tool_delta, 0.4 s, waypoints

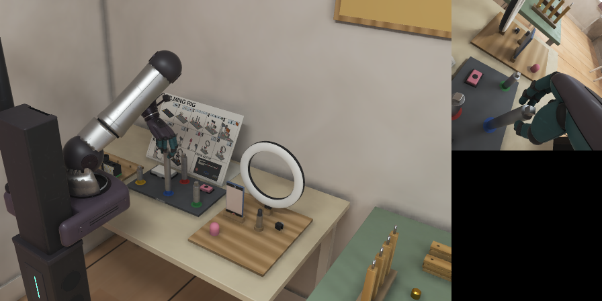R -203 844 1551, -1 100 0, 76 0 -65, 27, tips 15 26 124, 24 67 126, 6 68 126, -10 39 63, -21 39 57. Base. Camera 1781, 1 47 88, 100 -2 0

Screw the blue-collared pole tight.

R501499499500500375501t500500500i499501500m500500500r500501502l500500503 B500500500
